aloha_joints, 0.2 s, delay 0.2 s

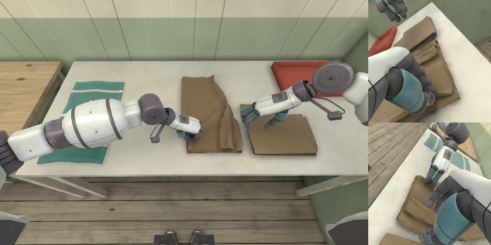R joints 44 75 -47 122 99 -59 -51, 460 -277 167, 0 -1 -100, 9 100 -1, 49, tips 21 23 153, 30 93 155, 6 93 154. L joints 56 43 -75 116 65 -47 -20, 466 -28 38, 1 -9 -100, -11 99 -9, 0, tips 21 -54 150, 27 -71 155, 5 -66 152. Torso joints 543. Base. Head 0 58. Camera 130 0 707, 53 0 -85, 0 -100 0
[0.971, 0.744, -1.308, 2.018, 1.136, -0.822, -0.348, 0.00, 0.021, -0.054, 0.150, 0.027, -0.071, 0.155, 0.005, -0.066, 0.152, 0.768, 1.306, -0.817, 2.134, 1.723, -1.030, -0.885, 0.41, 0.021, 0.023, 0.153, 0.030, 0.093, 0.155, 0.006, 0.093, 0.154, 0.543, 0.000, 0.000, 0.000, -0.001, 1.011]

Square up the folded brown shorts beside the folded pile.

[0.955, 0.754, -1.307, 2.002, 1.175, -0.776, -0.404, 0.00, 0.026, -0.081, 0.137, 0.029, -0.048, 0.144, 0.007, -0.058, 0.149, 0.768, 1.306, -0.818, 2.134, 1.722, -1.031, -0.885, 0.41, 0.021, 0.023, 0.153, 0.030, 0.093, 0.155, 0.006, 0.093, 0.154, 0.543, 0.000, 0.000, 0.000, -0.001, 1.009]
